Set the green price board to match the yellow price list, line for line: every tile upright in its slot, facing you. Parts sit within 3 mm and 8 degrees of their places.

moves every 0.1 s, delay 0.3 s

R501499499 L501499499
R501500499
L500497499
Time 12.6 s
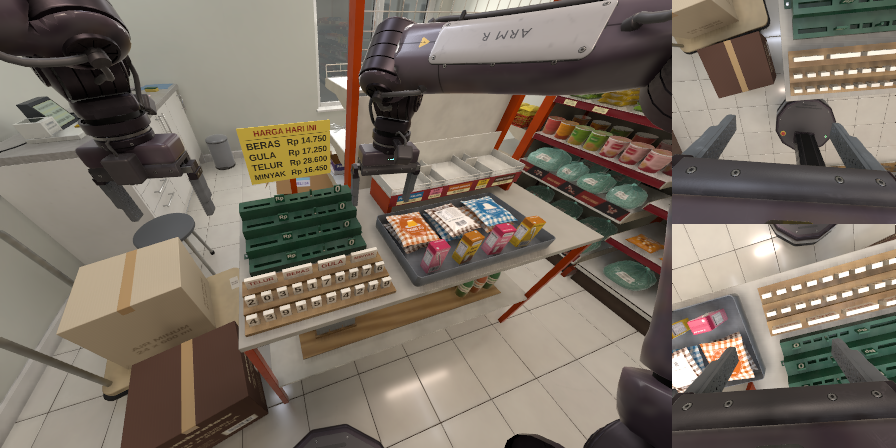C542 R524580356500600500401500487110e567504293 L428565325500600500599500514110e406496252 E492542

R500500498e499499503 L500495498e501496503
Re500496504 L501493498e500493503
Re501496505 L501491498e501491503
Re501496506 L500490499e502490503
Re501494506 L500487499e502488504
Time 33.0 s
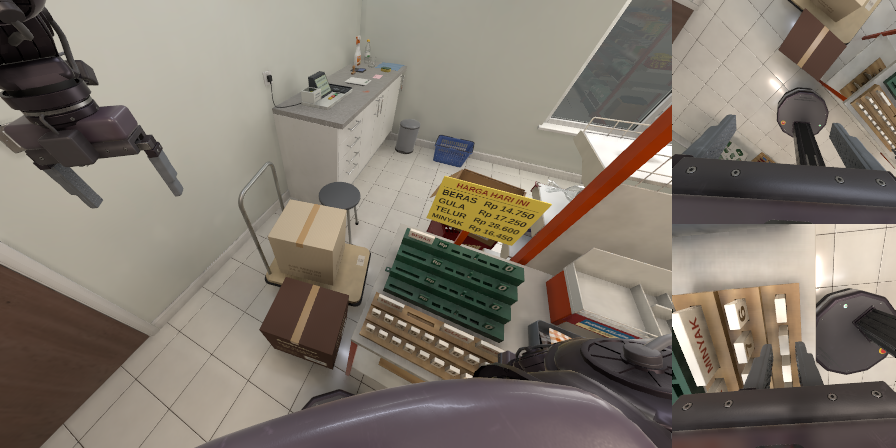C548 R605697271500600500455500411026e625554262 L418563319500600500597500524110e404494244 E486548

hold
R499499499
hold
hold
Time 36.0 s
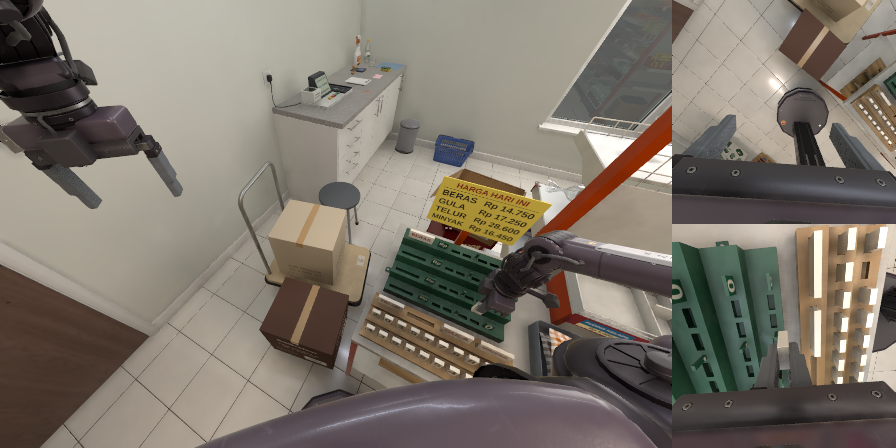C548 R606667324499600500454499411011e624554265 L418563319500600500597500524110e404494244 E486548

R501487549
R501488549
R500490550e475513542
R500493547
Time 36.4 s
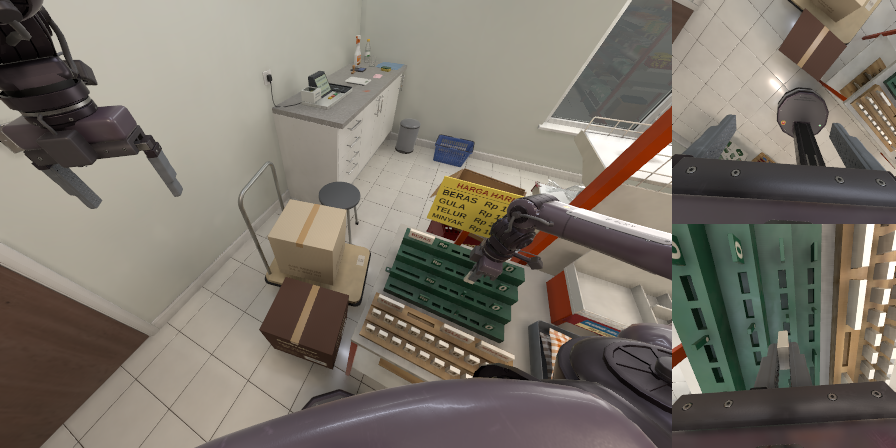C548 R607663344499600500454499411011e619561278 L418563318500600500597500524110e404494243 E486548

R501498539
R501504526
R501507512
R500506502501500499500
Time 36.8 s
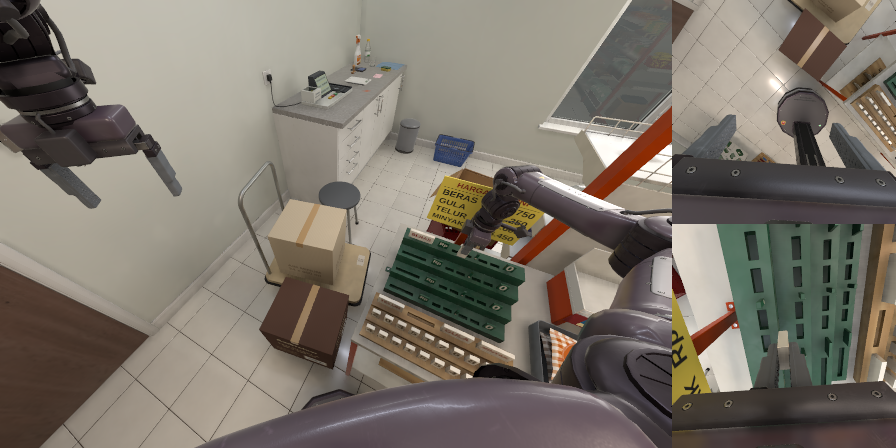C548 R607660365499600499455499411011e608566294 L418563318500600500597500524110e404494242 E486548

hold
hold
R500499498
hold
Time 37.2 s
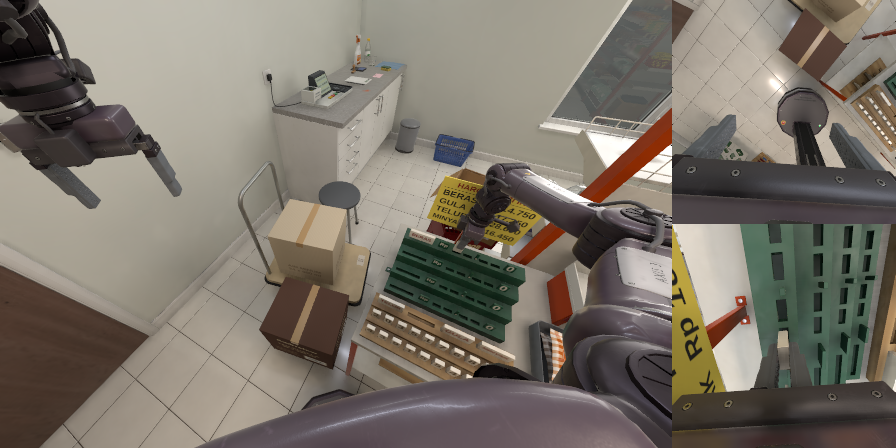C548 R607663368500600500455500411011e605568298 L418563318500600500597500524110e404494242 E486548

R499500499
R499501498
R499502497
R499503497
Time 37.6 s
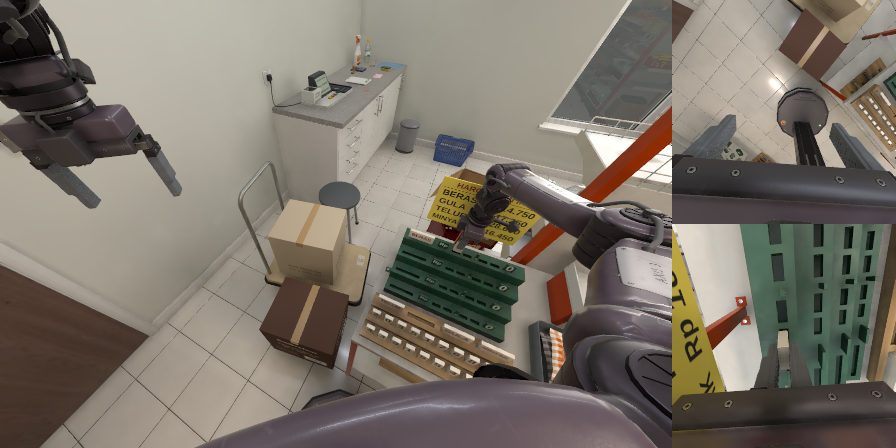C548 R608663368500600500455500411011e605568298 L418563318500600500597500524110e404494243 E486548

R499504498
R499504499
R499504499
R499504499
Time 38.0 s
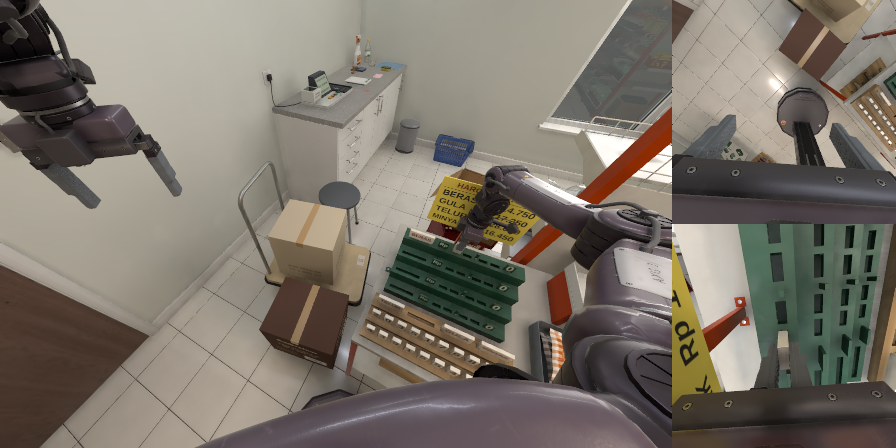C548 R608665368500600500455500411011e604569298 L418563318500600500597500524110e404494243 E486548

R499505498
R499504498
hold
hold
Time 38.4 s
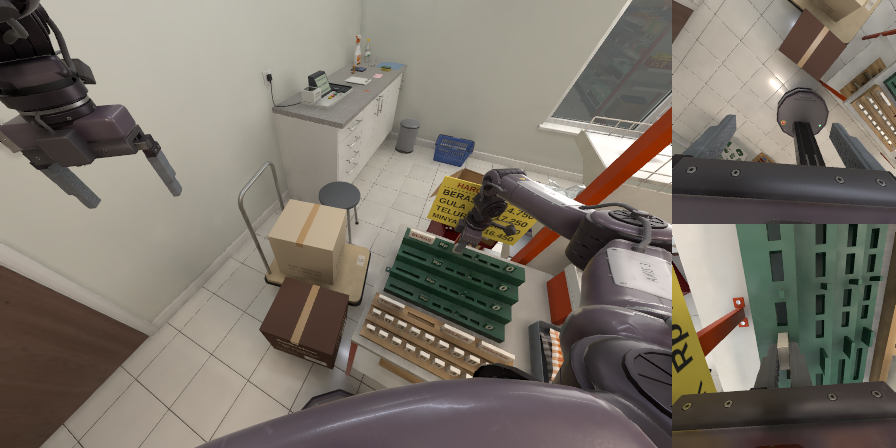C548 R608667368500600500455500411011e603570299 L418563318500600500597500524110e404494243 E486548

R499500498500500500515
hold
hold
hold
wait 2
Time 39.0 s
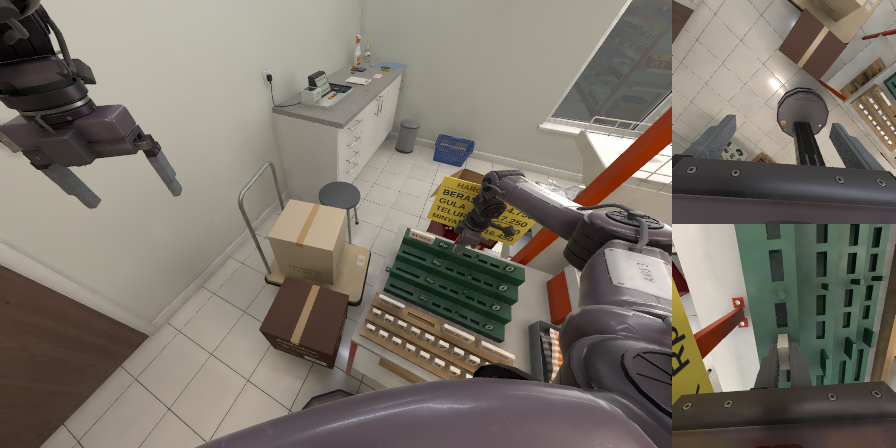C548 R608668368500600500455500411021e603570299 L418563318500600500597500524110e404494243 E486548

hold
R499491498
R499482498
R495469496
